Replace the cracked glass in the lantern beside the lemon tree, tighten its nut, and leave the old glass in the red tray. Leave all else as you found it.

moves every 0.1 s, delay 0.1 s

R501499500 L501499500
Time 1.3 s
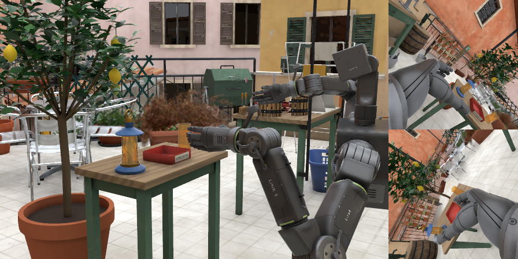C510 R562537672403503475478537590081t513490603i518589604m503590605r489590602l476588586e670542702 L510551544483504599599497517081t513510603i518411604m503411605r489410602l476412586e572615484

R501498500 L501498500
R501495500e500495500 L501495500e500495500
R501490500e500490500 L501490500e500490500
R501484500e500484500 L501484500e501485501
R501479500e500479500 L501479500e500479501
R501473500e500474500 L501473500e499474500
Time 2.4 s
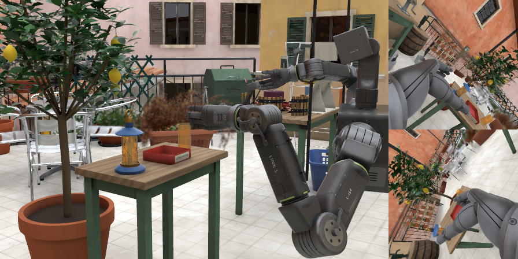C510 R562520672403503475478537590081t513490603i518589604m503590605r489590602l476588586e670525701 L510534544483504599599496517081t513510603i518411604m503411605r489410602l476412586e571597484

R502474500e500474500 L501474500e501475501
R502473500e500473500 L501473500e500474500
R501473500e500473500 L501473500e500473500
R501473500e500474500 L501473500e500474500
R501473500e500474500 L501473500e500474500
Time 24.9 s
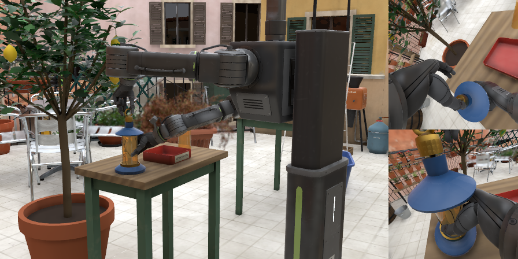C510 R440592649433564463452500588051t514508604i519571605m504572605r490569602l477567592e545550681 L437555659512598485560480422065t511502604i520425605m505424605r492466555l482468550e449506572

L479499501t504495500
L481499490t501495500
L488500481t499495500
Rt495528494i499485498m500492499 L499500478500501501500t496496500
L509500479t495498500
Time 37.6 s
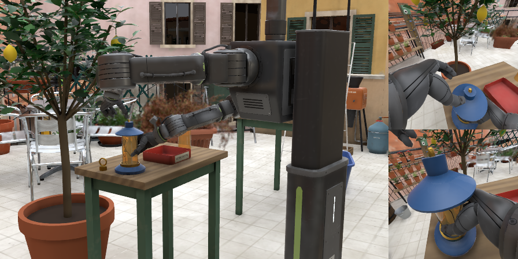C510 R440592649433564463452500588051t514508604i518571605m504572605r490569602l477567592e545550681 L433555643534578552583502444052t512493604i520429605m506428605r491466555l482467550e451512534

L507498498
hold
hold
hold
L503506504t500497500i500503500m499503500
L506513509i500502500m499501500
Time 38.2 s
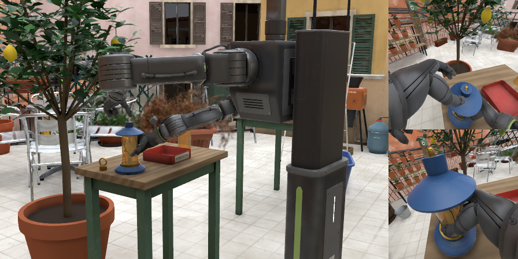C510 R440592650433564463452500588051t514508604i518571605m504572605r490569602l477567592e545550681 L435554642533577555585500448052t512493604i520429605m506429605r491466555l482467550e452512532

L509520514t501492500i499504500m500503500r500500499l501500499
L511523516t500497500i500503500m500503500r500501500l501500500
L510520515t500496500
L508515511t500501500
L505509507
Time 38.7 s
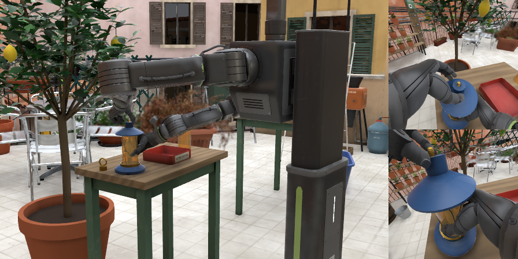C510 R440592650433564463452500588051t514508604i518571605m504572605r490569602l477567592e545550681 L439563648534577555585500448041t513487604i520433605m505433605r491467555l482467550e450517538

hold
hold
L501500500
hold
hold
R501500500500500500500
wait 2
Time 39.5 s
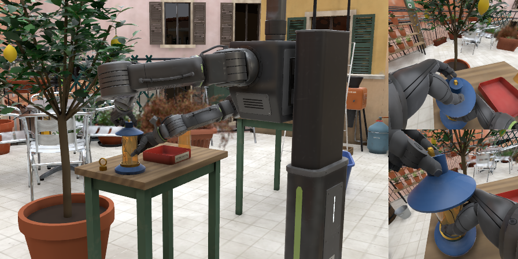C510 R440592650433564463452500588051t513508604i518571605m504572605r490569602l477567592e545550681 L440564649533577555585500448042t513488604i520433605m505433605r491467555l482467550e450517539

hold
R501499500
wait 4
Rt499515499i499492500m500496500r501498500 Lt500495500i500505500m500505500
Rt501500500i500499500m500499500r500499500 Lt500489500i500511500m500511500
Rt500501500i500499500m500499500r500499500 Lt500488500i500512500m500512500
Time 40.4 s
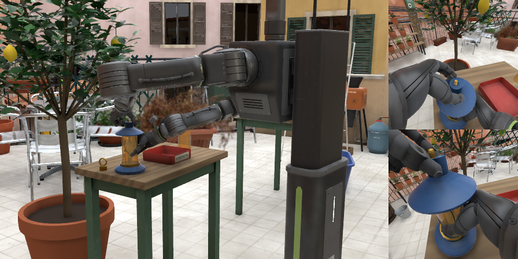C510 R440592650433564463452500588052t513508604i518572605m504573605r490570602l477567592e546550681 L439564649534577555585500448037t513486605i520436605m505436605r491467555l482467550e450517538

Rt500501500i500499500m500499500 Lt500494500i500505500m500505500
Rt499509500i500498500l500501500 Lt500496499m500501499
Rt500515499i499495500m500497500 Lt501490497i499502499m500503498r500500498l500500498
Rt500520498i499492500m500496500r500498500 Lt501486496i499505498m500505498
Ri499491500 Li499506498m500506498r500500497
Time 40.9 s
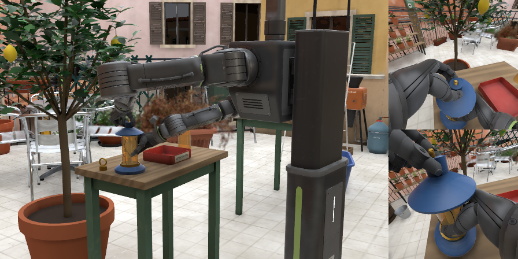C510 R440592650433564463452500588052t513508604i518572605m504573605r490570602l477568592e545550681 L440564649533577555585500448024t513479604i520442605m505441605r491467554l482467549e450517538

Rt500518498m500495499 L502496500t501487497i499508499m500508498l501500498
Rm500494499 L502488500r500500498
L501477500r500500498l501499498
L501467500i499507498r500500498l500500498
L500459501
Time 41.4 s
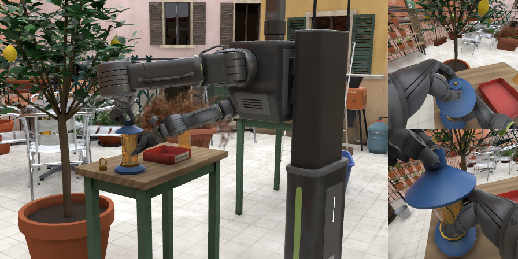C510 R440592650433564463452500588052t513508604i518572606m503573605r490570602l477568592e546550681 L440561649534577555585500448023t512479604i520444606m506442605r492467551l483467546e450516538

L499454501t502486496i499506498r500500498l500500498
L490459504
L475472509
R502496500e499500500 L460486515e495492521
R501491500e499496502 L450497518r500499499l500499499e494496528
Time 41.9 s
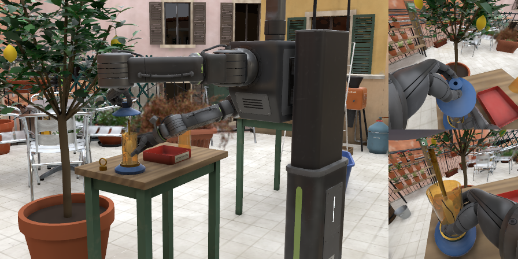C510 R440592650433564464452500588052t513508604i518572606m503573605r490570602l477568592e545550681 L436545650534577555585500448023t512478604i520444605m506442605r492467549l482467544e450510538

R501478500e498490506 L449502518
R501463499e496483510 L452503517
R502448499e495476513 L461503514
R502438499e494471514 L471503510
R502432499500500500500e493467513 L482502506t503486496r500499499l500499500
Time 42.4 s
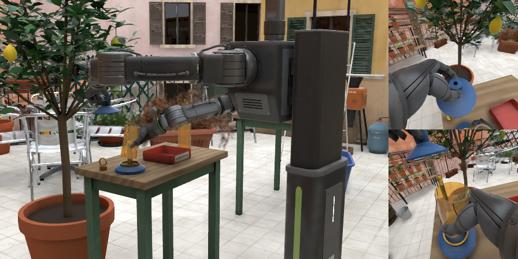C510 R440579650433564464452500588051t513508604i518571606m503573605r490570602l477568592e544542685 L414545658534576555585499447023t512478604i520443605m506442605r492466548l482466543e447510552

R502430499e492465512
R503430500e493464511
R504430502e494463510
R511439512500501500500
R522454528500502500500
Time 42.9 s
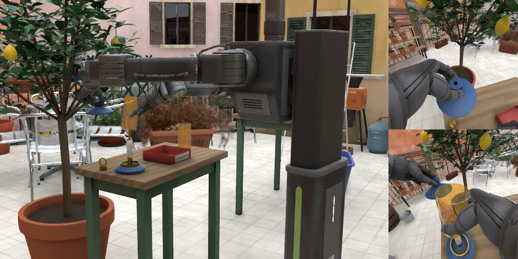C510 R440553650433565464452500588051t513508604i518571606m503573605r489571602l477568592e542530690 L410546659534577555585500448023t513478604i520443605m506442605r492465547l482465543e447511554

R532477541500503500500e532490529
R537498549500504500500e542500531
R538517549500505500500e545509527
R536532547500505500500e546517522
R534541543500505500500e545520517
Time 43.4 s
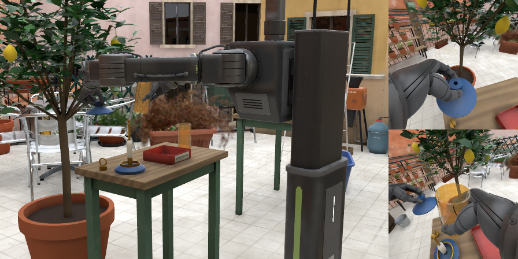C510 R452544666431565467457500590051t513508604i518571606m503573605r489571602l477568592e555526701 L410546659534577555585500448023t513478604i520443605m506442605r492465547l482465543e447511554

R532545541500504500500e544521513 Lt501487497i499507498r500499500
R531548539500505500500e541520509
R529550537500505500500e538521505
R525552531500505500500e530522500
R519554523500505500500e521524496
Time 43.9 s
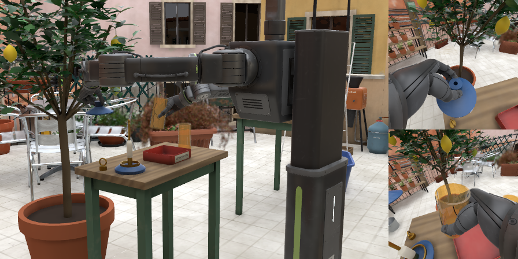C510 R465563684429564472463500593051t513508604i518571606m503573605r489571602l477568592e573535706 L410546659534577555585500448023t513479604i520444605m506442605r492464547l482465543e447511554

R513549514e512523493
R507539506500503500500e504518493
R504525502e500512494
Re498507496
hold
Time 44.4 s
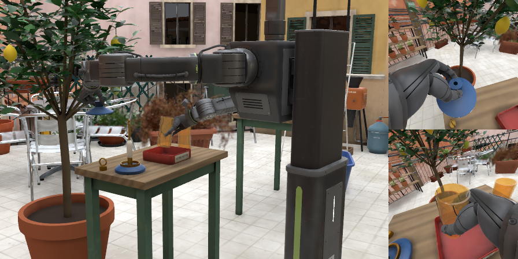C510 R470582690427564475468500595051t513508604i518571606m503573605r489571602l477568592e580543704 L410546659534577555585500448023t513479604i520444605m506442605r492464547l482465543e447511554

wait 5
L502498499
hold
R501499500
hold
hold
R502500499501500497500
R502502498502500493500
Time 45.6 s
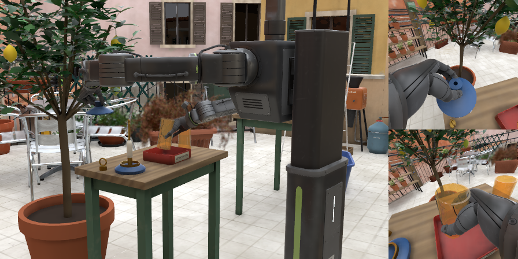C510 R470583690427564476468500595051t513508604i518571606m503573605r489571602l477568592e580544704 L410546659534577555585500448023t513479604i520444605m506442605r492464547l482465543e447511554

R502505496504500488500
R502509496505500486500
R502517497504500488500
R502523498503500493500
R502523499t499517498i500493499e494507495
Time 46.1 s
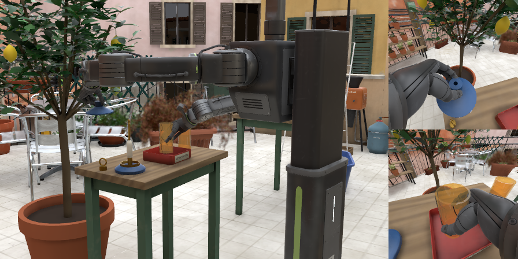C510 R471588689439576479468500595051t513508604i518571606m503573605r489571602l477568592e575542704 L410546659534577555585500448023t513479604i520444605m506442605r492464547l482465543e447511554

R502518499501500499500
R502511499
hold
hold
R501499500
